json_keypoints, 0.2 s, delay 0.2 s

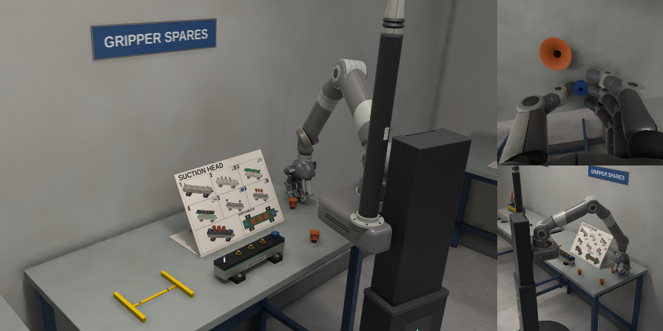R 653 -131 876, 6 1 -100, 100 7 6, 24, tips 0 -24 176, 30 19 177, 0 24 179, -30 19 177. Base. Camera -958 1033 1799, 81 -46 -37, -48 -88 3
{"arm": {"points": [645.8, -132.0, 996.3, 630.5, -132.6, 875.2, 674.7, -129.6, 877.7], "thumb": [0.0, -23.9, 175.8], "index": [30.3, 19.3, 177.4], "middle": [0.0, 23.8, 178.5], "ring": [-30.3, 19.0, 177.4]}, "base": [0.0, 0.0, 0.000]}

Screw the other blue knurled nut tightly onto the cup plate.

{"arm": {"points": [636.6, -122.5, 1042.7, 628.3, -123.2, 922.1, 658.0, -118.8, 923.7], "thumb": [0.0, -22.1, 174.9], "index": [30.3, 20.8, 177.6], "middle": [0.0, 18.9, 177.6], "ring": [-30.3, 20.6, 177.6]}}
